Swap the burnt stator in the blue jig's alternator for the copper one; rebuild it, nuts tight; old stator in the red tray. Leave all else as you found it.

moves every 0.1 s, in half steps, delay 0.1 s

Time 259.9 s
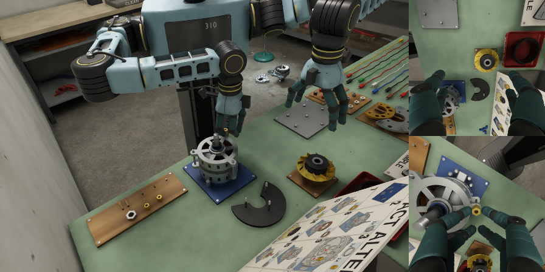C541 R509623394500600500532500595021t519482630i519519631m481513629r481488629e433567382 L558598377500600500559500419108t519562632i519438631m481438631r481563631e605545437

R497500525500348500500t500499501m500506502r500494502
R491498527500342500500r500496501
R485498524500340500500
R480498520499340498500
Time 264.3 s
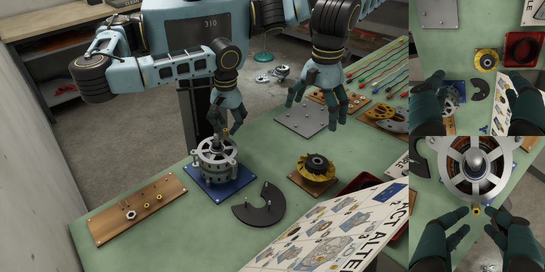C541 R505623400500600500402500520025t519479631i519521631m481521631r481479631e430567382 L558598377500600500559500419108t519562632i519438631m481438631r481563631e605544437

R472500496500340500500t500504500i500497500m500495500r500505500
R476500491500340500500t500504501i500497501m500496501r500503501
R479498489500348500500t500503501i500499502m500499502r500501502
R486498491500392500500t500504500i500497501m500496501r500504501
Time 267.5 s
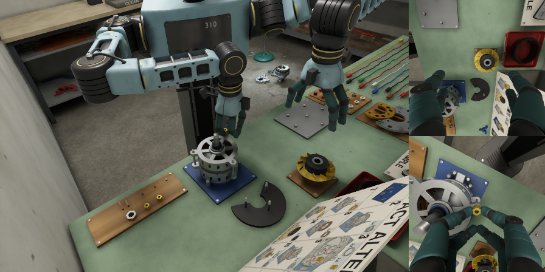C541 R509623393500600500548500588011t519486630i519514631m481507629r481493629e433567382 L558598377500600500559500419108t519562632i519438631m481438631r481563631e605544438

R497472502
R498444501i500502500
R494416499500494500500i500501500m500505501r500494501
R480400487500474500500t500499500i500501500m500507501r500493501
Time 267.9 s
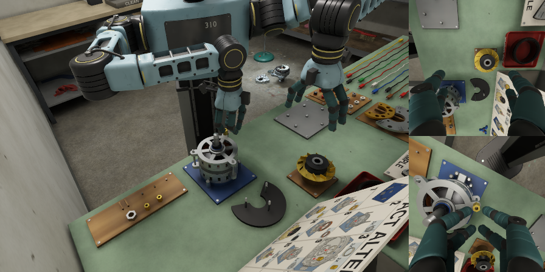C541 R509616393500600500547500588017t519484630i519517631m481511629r481490629e433564382 L558598377500600500559500419108t519562632i519438631m481438631r481563631e605544437

R461398475500448500500t500498500m500507501r500493501
R432428457500414500500t500498501i500501500m500505501r500495501
R405462442500386500500
R386490431500368500500
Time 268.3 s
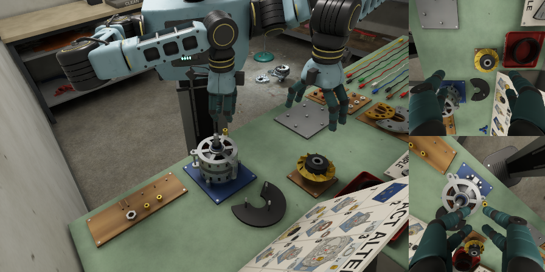C541 R500603387500600500510500600020t519482631i519518631m481517630r481483631e424560383 L558598377500600500559500419108t519562632i519438631m481438631r481563631e605544437

R377504425500360500500
R372510425498356501500
R368510423498354501500
R365512419498354501500
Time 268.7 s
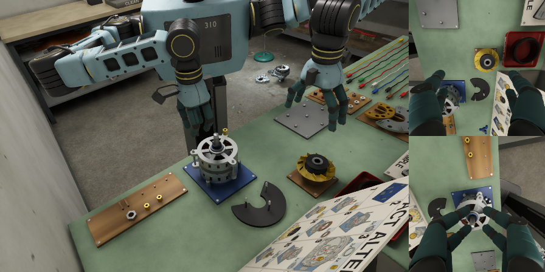C541 R481604374501600500437500578020t519482631i519518631m481518631r481482631e406564386 L558598377500600500559500419108t519562632i519438631m481438631r481563631e605544438

R364520418498354501500
R370550426498356501500
R379580437498358501500
R393606449498364501500
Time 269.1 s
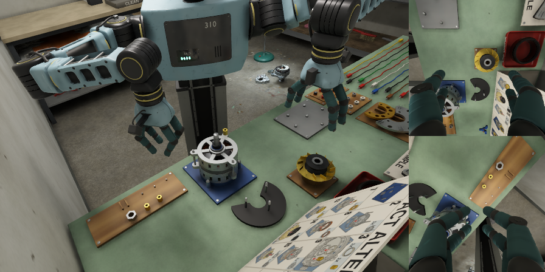C541 R461610362501600501401501510020t519482631i519518631m481518631r481482631e392569393 L558598377500600500559500419108t519562632i519438631m481438631r481563631e605544438

R406616456498374501500
R424604467498396501500
R443582475497420500500
R466552486497450500500
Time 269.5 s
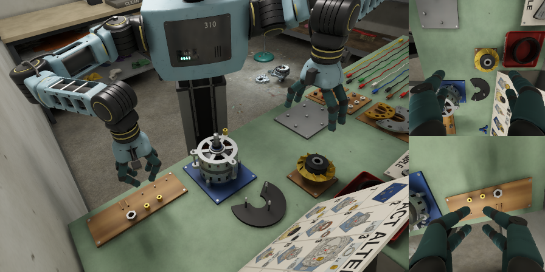C541 R448627355500600501413501451020t519482631i519518631m481518631r481482631e385575399 L558598377500600500559500419108t519562632i519438631m481438631r481563631e605544438

R481528492497472500500
hold
hold
hold
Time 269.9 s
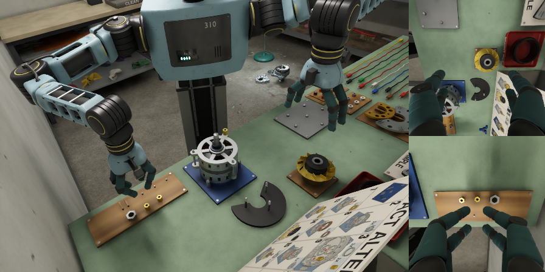C541 R445631354501600500419501441020t519482631i519518631m481518631r481482631e384576400 L558598377500600500559500419108t519562632i519438631m481438631r481563631e605544438

R500500503
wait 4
R501498502
hold
hold
R501528502500512500500
R504554502500522500500
R504574502500524500500
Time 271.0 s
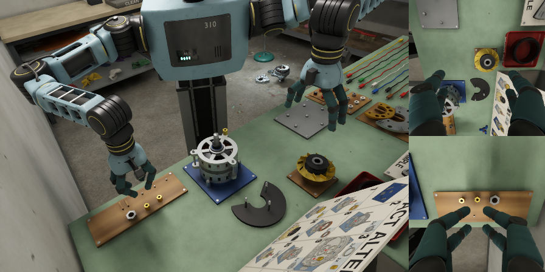C541 R445633354500600500418500443020t519482631i519518631m481518631r481482631e384577400 L558598377500600500559500419108t519562632i519438631m481438631r481563631e605544437

R504574502500520500500
R501564502
R500550503t500505500i500496500m500496500r500504500
R500532503
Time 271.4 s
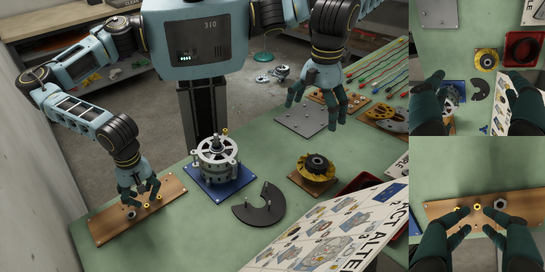C541 R446644354500600501412500452020t519482631i519518631m481518631r481482631e385581400 L558598377500600500559500419108t519562632i519438631m481438631r481563631e605544437

Rt500506499i500496500m500496500r500504500
Rt500505499i500496500m500496500r500504500
Rt500504500i500496500m500496500r500504500
Rt500506498i500490497m500491497r500509497
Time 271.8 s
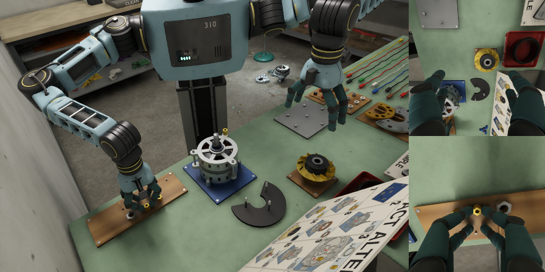C541 R446647354500600500412500452010t519488631i519514631m481513631r481487631e385582400 L558598377500600500559500419108t519562632i519438631m481438631r481563631e605544438

Rt500520489i500468481m500471482r500529482
Rt500531478i500455463m500460465r500541465
R500496503t500528481i500458466m500466472r500534471
R500470503t500525484i500459468m500469475r500532474
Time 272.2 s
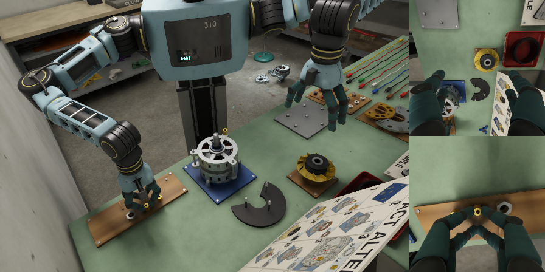C541 R446647354500600500412500452006t519491629i519513631m481504627r481495628e385582400 L558598377500600500559500419108t519562632i519438631m481438631r481563631e605544437

R501442504500496500500t500526483i500457465m500468473r500533472e496472495
R509410511500478500500t500527482i500457463m500467471r500534470e498466494
R519390518500454500500e504460489
R532376528500428500500e507456487
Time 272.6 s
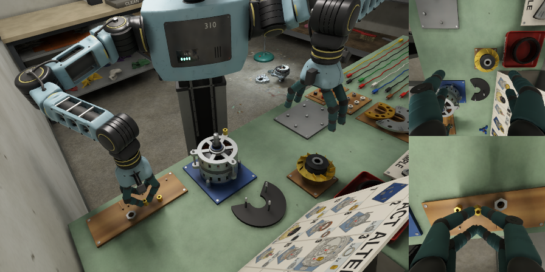C541 R447638355500600500415500447006t519491629i519513631m481505627r481495628e384578400 L558598377500600500559500419108t519562632i519438631m481438631r481563631e605544438

R542372536500408500500i500456462m500466470r500535469
R556386543501392502500
R568404549501380502500
R580432555501372502500
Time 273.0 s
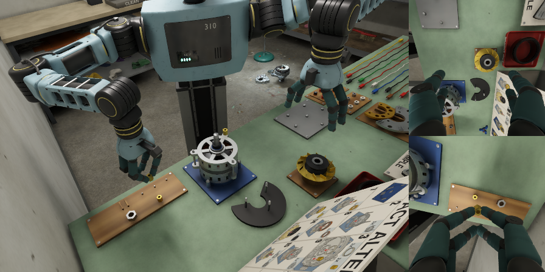C541 R454619360500600500450500413006t519491629i519513631m481504627r481495628e388571396 L558598377500600500559500419108t519562632i519438631m481438631r481563631e605545438

R587454557500370500500
R589468557500372500500
R588476556500378500500
R578480549502394499500
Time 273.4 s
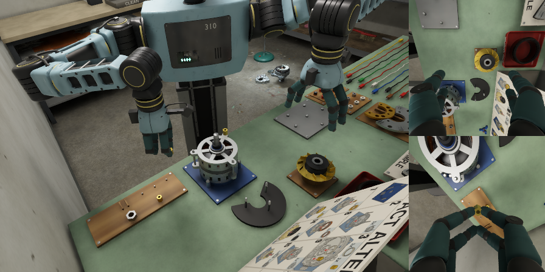C541 R467611369500600500518500402006t519491629i519513631m481505627r481495628e397569390 L558598377500600500559500419108t519562632i519438631m481438631r481563631e605545438

R563486540502416499500
R541490527502446499500
R522494516500470500500
hold
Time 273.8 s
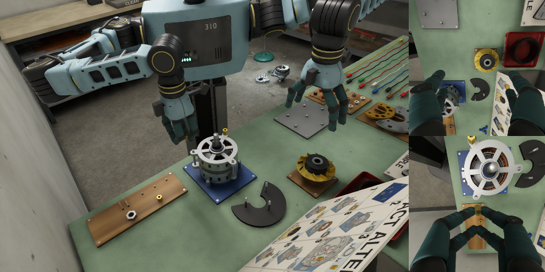C541 R477609374500600500559500419006t519491629i519513631m481505627r481495628e404569387 L558598377500600500559500419108t519562632i519438631m481438631r481563631e605545438

Ri500456461
hold
R498500501
hold
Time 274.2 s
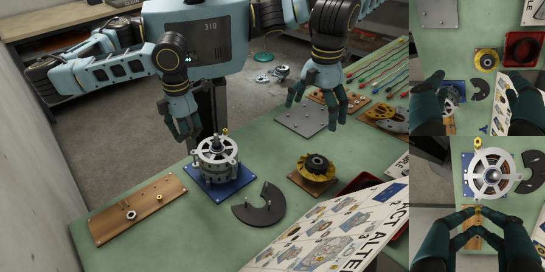C541 R478609375499600500562500421006t519491629i519513631m481504627r481495628e404569387 L558598377500600500559500419108t519562632i519438631m481438631r481563631e605545438

hold
Ri500455460m500465469r500535468
R500502503
R498520504
R496542505
R495556504
R495558504
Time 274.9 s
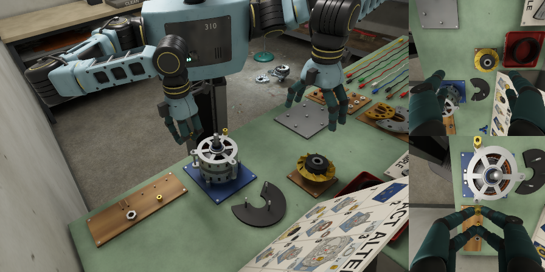C541 R478613375499600500562500421006t519491629i519512631m481504627r481495628e403571387 L558598377500600500559500419108t519562632i519438631m481438631r481563631e605545438

R497548502
R498536504
R498526504
R498520504
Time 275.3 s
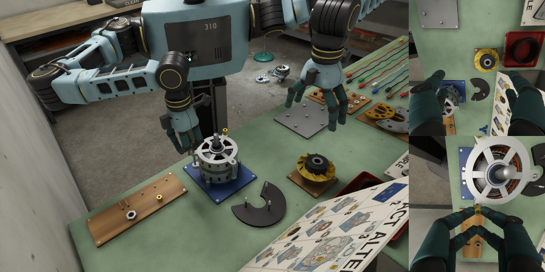C541 R477620375499600500562500421006t519491629i519512631m481504627r481495628e403574388 L558598377500600500559500419108t519562632i519438631m481438631r481563631e605545438

hold
R498506501
hold
Rt500529481i500455458m500464467r500536467
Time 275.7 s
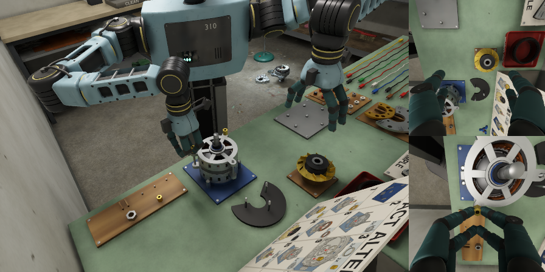C541 R477622375500600500562500421006t519490629i519512630m481504627r481495628e402575388 L558598377500600500559500419108t519562632i519438631m481438631r481563631e605545438

Ri500455457m500464466r500537465
Rt500530480
hold
R500500503500504500500
R500500503500514500500
R498500507500554500500
R495500514500596500500e498494501
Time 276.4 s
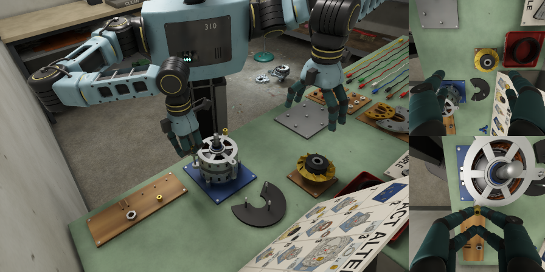C541 R477622375500600500555500416006t518490629i519511630m481504627r481495628e402575388 L558598377500600500559500419108t519562632i519438631m481438631r481563631e605545438

R496500521500630500500i500455456m500463465r500537464
R498500524500648500500
R504500525500654500500t500531479i500455455m500463464r500538463
R508500524500656500500
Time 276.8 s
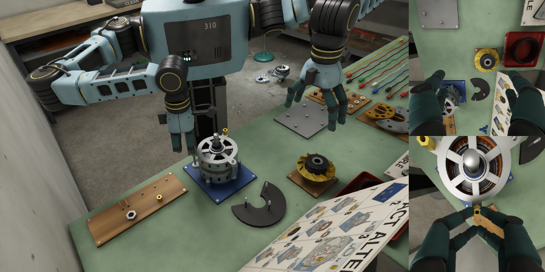C541 R477622379500600500484500401006t518490629i519511630m481504627r481495627e401574388 L558598377500600500559500419108t519562632i519438631m481438631r481563631e605545437

R513498523500656500500
R517498519502656499500
R519498515502656499500
R521498511500654500500
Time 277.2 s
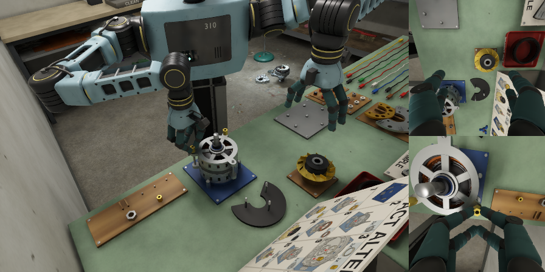C541 R479622382500600500415500447006t518490629i519511630m481504627r481495627e403576388 L558598377500600500559500419108t519562632i519438631m481438631r481563631e605545437

R525498506500654500500
R524498502500646500500t501525485i500461469m500469475r500532474
R516498501499604498500t500509496i500484492m500488493r500512493
R508498501499556498500t500499500i500501500m500501500r500499500
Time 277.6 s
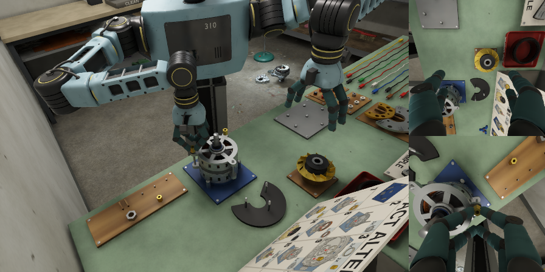C541 R482622382500600500402500522007t518489630i519512630m481505627r481495628e407576386 L558598377500600500559500419108t519562632i519438631m481438631r481563631e605545438

R502498503500516500500t500497500i500503500m500503500r500497500
R498498504500490500500t500495500i500504500m500504500r500496500
R490498503500444500500t500491501i500507500m500510502r500490502
R481500502500398500500t500493501i500507500m500511502r500489502
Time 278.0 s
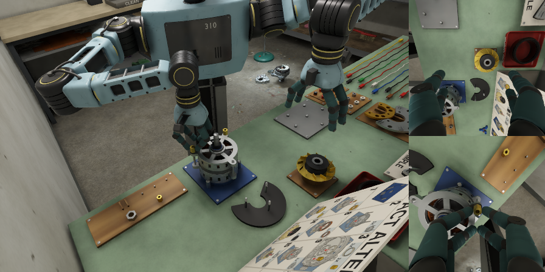C541 R483622382500600500402500522018t518483630i519517630m481510628r481490628e407576386 L558598377500600500559500419108t519562632i519438631m481438631r481563631e605545438

R477500500500364500500i500504500m500510502r500491502
R475500497500348500500m500506502r500494502
R476500491500342500500
R479498486500340500500i500500501m500502501
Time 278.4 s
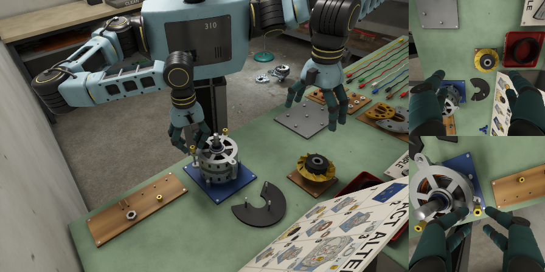C541 R479622382500600500415500447026t518479631i519521631m481520631r481480631e403576388 L558598377500600500559500419108t519562632i519438631m481438631r481563631e605545438

R484498482500340500500
R487498480500340500500r500499500e492492503
R493500478500340500500e496490501 Le502506496
R497500477500340500500i500499500r500501500e502492499
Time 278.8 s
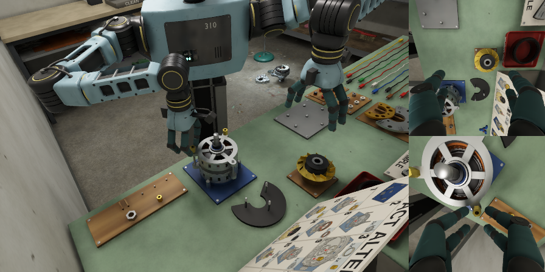C541 R477622378500600500486500401026t518479631i519521631m481520631r481479631e402575388 L558598377500600500559500419108t519562632i519438631m481438631r481563631e605544437

R503500478500340500500t500506498i500488496m500489496r500512496e505492496
R509498478500340500500t500504501i500494500m500495500r500505500
R514498482500340500500t500503501i500496501r500504501
R516498485500348500500t500502501i500498501m500499501r500502501
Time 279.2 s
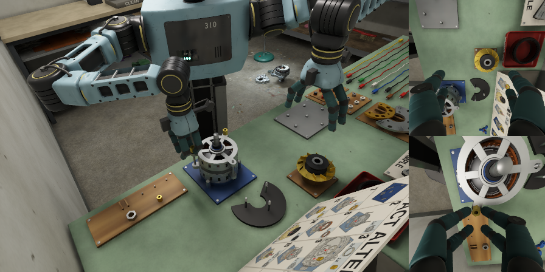C541 R478622375499600500567501426015t518483631i519515631m481515630r481486631e403574387 L558598377500600500559500419108t519562632i519438631m481438631r481563631e605545437

R511500491500392500500t500505500i500496500m500497501r500504500
R506500498499442498500i500495500m500496501r500504500
R501500502499482498500t500499500m500496500
R497500502500510500500t500510496i500485494m500486494r500514494
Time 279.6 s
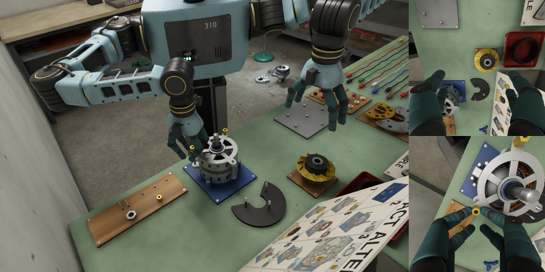C541 R480622373500600500593500463011t518485632i519512632m481512631r481489631e405574387 L558598377500600500559500419108t519562632i519438631m481438631r481563631e605545437

R490500507500556500500t500524487i500466478m500468479r500532479
R486500511500602500500t500533478i500456461m500460464r500540464
R483498518500636500500t500530480i500459464m500465469r500535469
R484498522500652500500t501530481i500459465m500465470r500535470
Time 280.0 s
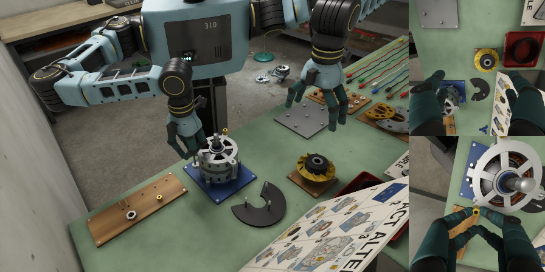C541 R478622374500600500569500428006t518488630i519510631m481505628r481496628e403574388 L558598377500600500559500419108t519562632i519438631m481438631r481563631e605545437

R489498526500658500500t501531481i500457463m500464469r500536468
R495498526500660500500t501531480i500456461m500463467r500537466
R501498527500660500500
R506498528500660500500
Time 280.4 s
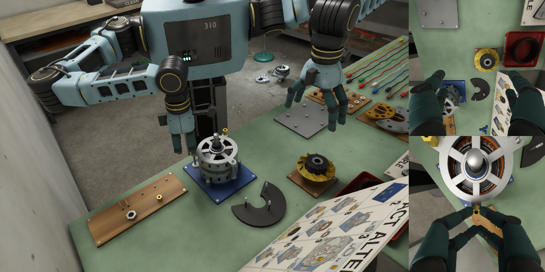C541 R476622378500600500490500401006t519488630i519510631m481505628r481496628e402575388 L558598377500600500559500419108t519562632i519438631m481438631r481563631e605545437

R512498526500660500500e509498496
R517498522500660500500
R522498519502660499500
R525498513500660497500
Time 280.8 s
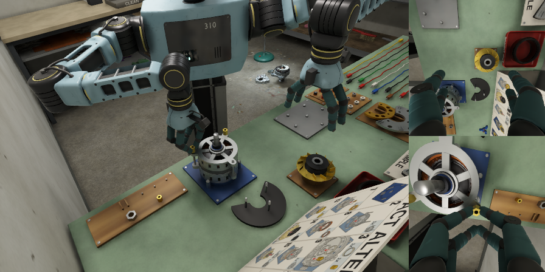C541 R478622382500600500417500444006t519488630i519510631m481505628r481496628e403575388 L558598377500600500559500419108t519562632i519438631m481438631r481563631e605546437

R526498508499660498500
R527498502500652500500i500457461m500464468r500536467
R520498500500612500500
R513498500
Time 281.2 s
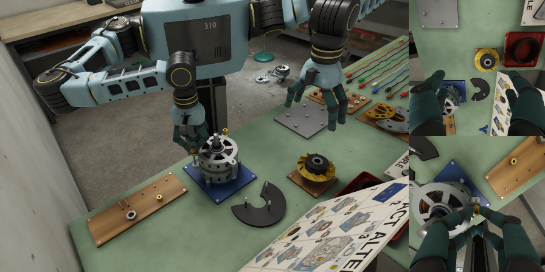C541 R482623382500600500403500522006t519488630i519510631m481505628r481496628e406576386 L558598377500600500559500419108t519562632i519438631m481438631r481563631e605546437

R506498501499528498500
hold
hold
hold
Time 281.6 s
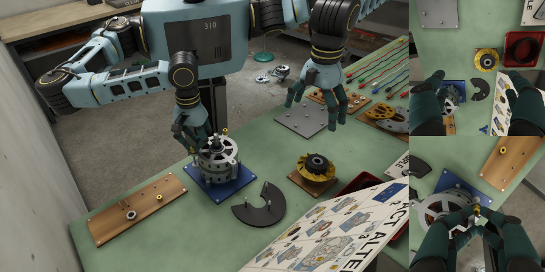C541 R483623382500600500406500535006t519488630i519510631m481505628r481496628e407576386 L558598377500600500559500419108t519562632i519438631m481438631r481563631e605546437

hold
R501498502500494500500t499524487i501463473m500470478r500530477
R501496502500490500500t500509496i500486493m500489494r500511494
R498496501500486500500t500499500i500501500m500501500r500499500
R497498502500478500500t500497500i500503500m500503500r500497500
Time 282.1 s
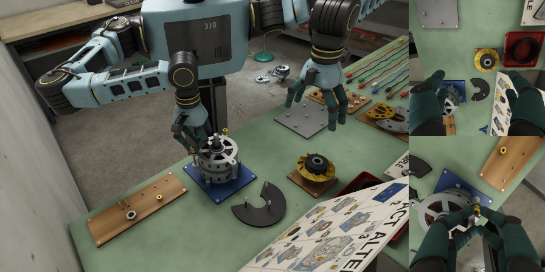C541 R483622382500600500405500532008t519488630i519512631m481506628r481495628e407576386 L558598377500600500559500419108t519562632i519438631m481438631r481563631e605546437

R490498503500442500500t500495500i500504500m500504500r500495500
R484498502500398500500t500491500i500508499m500510501r500489501
R477498500499364498500t500494501i500508499m500510502r500488502
R475500497499348498500i500505500m500509502
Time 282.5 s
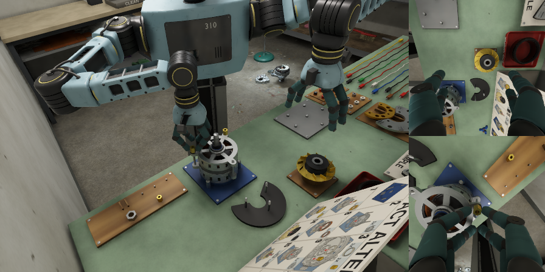C541 R481622382500600501400500498022t519481630i519518631m481513629r481487629e405576387 L558598377500600500559500419108t519562632i519438631m481438631r481563631e605546437

R476500491500342500500r500494501
R477500487500340500500m500504501
R483500481500340500500
R487500480500340500500r500499501
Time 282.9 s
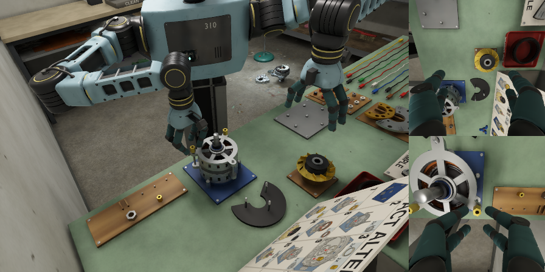C541 R478622381500600501436500423027t519479631i519522631m481520631r481480630e402576388 L558598377500600500559500419108t519562632i519438631m481438631r481563631e605546437

R493498478500340500500
R497498477500340500500i500499500m500499500
R503498478500340500500t499508498i500487496m500487496r500512496e509492496
R509500478500340500500t499504500i500495500m500495500r500505500e511492494
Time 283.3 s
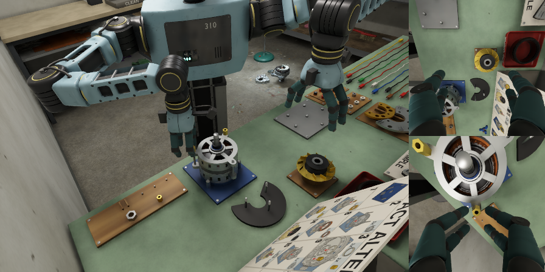C541 R477622377500600501519501402025t519479631i519521631m481520631r481480631e402575388 L558598377500600500559500419108t519562632i519438631m481438631r481563631e605546437

R514500482499338498500t500503501i500497501m500496501r500504501e517488492
R516500485499348498500t500502501i500499501m500499501r500501501
R513498490499392498500t500504501i500497501m500497501r500504501
R506498498500444500500t500505500i500496500m500496500r500505500
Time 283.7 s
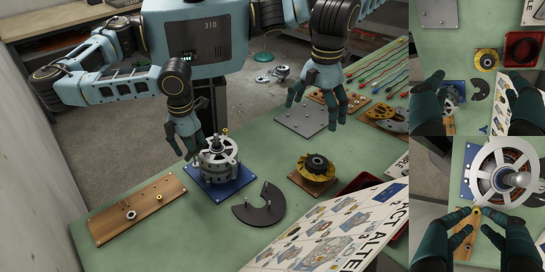C541 R479622374500600500586500449014t519485631i519515631m481514631r481486631e404573387 L558598377500600500559500419108t519562632i519438631m481438631r481563631e605546437

R501498502500484500500t500500499i500496500
R497500502500510500500t500512494i500484492m500484492r500516492
R492500506500554500500t500523487i500469480m500470480r500530480
R486500511500600500500t500530481i500460468m500463469r500537469
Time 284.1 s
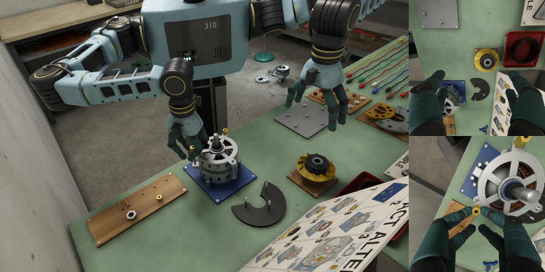C541 R479622373500600500591500459008t518487630i519511630m481506629r481494629e404573387 L558598377500600500559500419108t519562632i519438631m481438631r481563631e605546437

R483498518500636500500t500532479i500458463m500463466r500537466
R484498522500652500500t500534476i500455458m500461461r500539461
R489498526500658500500t500534475i500455455m500460459r500540458
R495498526500660500500
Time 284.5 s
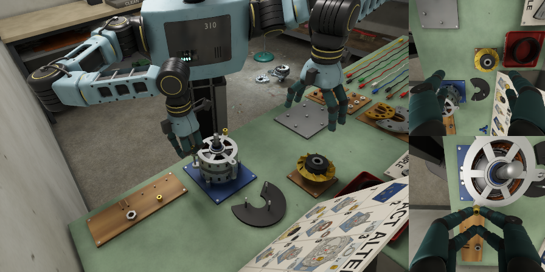C541 R477623376500600500543500410006t518489629i519510630m481505628r481496628e402574388 L558598377500600500559500419108t519562632i519438631m481438631r481563631e605546437

R501498527500660500500
R505498526500660500500
R511498524500660500500
R517498522500662500500
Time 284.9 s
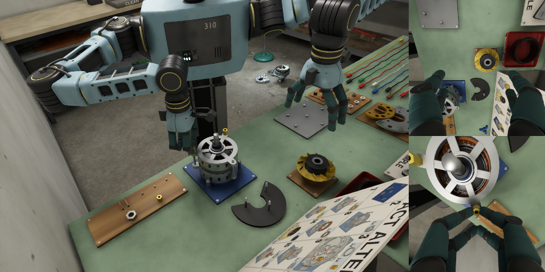C541 R477623380500600500459500409006t518489629i519510630m481505628r481496628e402575388 L558598377500600500559500419108t519562632i519438631m481438631r481563631e605546437

R521498517500662500500
R523498513500662500500
R525498506500660500500
R525498503499652498500t501527483i500461468m500466471r500534471e521498491
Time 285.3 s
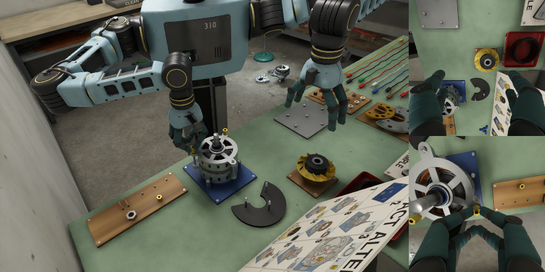C541 R480623382500600500403500474006t518489629i519511630m481505628r481496628e405577387 L558598377500600500559500419108t519562632i519438631m481438631r481563631e605546437

R518498501499608498500t500510496i500484493m500487493r500513493
R510498500499558498500t500499500i500501500m500501500r500499500
R503498500500516500500t500497500i500503500m500503500r500497500
R497498502500490500500t500495500i500504500m500504500r500496500
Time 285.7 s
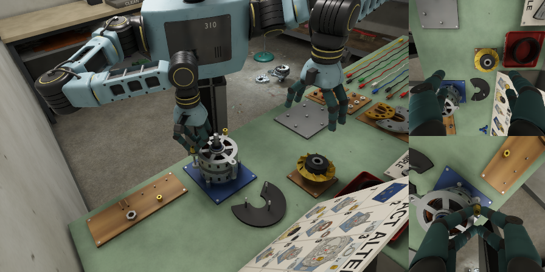C541 R483623382500600500405500530010t518487629i519513631m481507628r481494629e407576386 L558598377500600500559500419108t519562632i519438631m481438631r481563631e605545437

R490498503500444500500t500491501i500507500m500510501r500490501
R482500503500398500500t500494501i500507500m500511502r500489502
R477500500500364500500i500504500m500510502r500490502
R475500497500348500500t500499501
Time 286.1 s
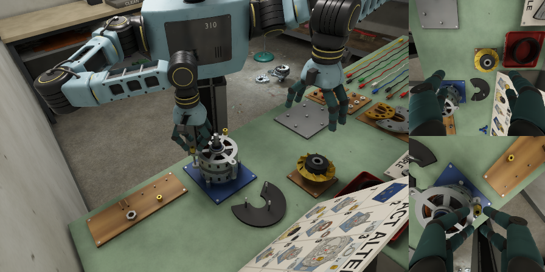C541 R481622382500600500400500498024t518480630i519520631m481516630r481484630e405576387 L558598377500600500559500419108t519562632i519438631m481438631r481563631e605546437

R476498491500342500500r500496501
R477498487500340500500m500502501
R482498483500340500500
R487500480500340500500
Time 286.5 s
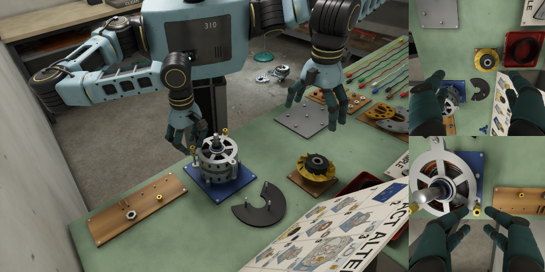C541 R478622381500600500436500423026t518479631i519521631m481520631r481480631e402575388 L558598377500600500559500419108t519562632i519438631m481438631r481563631e605546437

R493500478500340500500
R497500477500340500500m500499500r500501500
R503500478500340500500t501507498i500490497m500488497r500511497
R509498478500340500500t501505500i500496500m500495500r500505500
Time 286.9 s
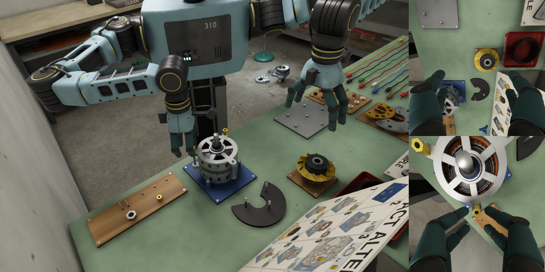C541 R477622377500600500519500402025t518479631i519520631m481520631r481480631e402575388 L558598377500600500559500419108t519562632i519438631m481438631r481563631e605546437

R514498482500338500500i500497501m500496501r500504501
R516498485500348500500t500503501i500499501m500497501r500502501
R513500490500392500500t500504500i500497500m500496500r500504500
R506500495499444498500t500505500i500496500m500496500r500505500
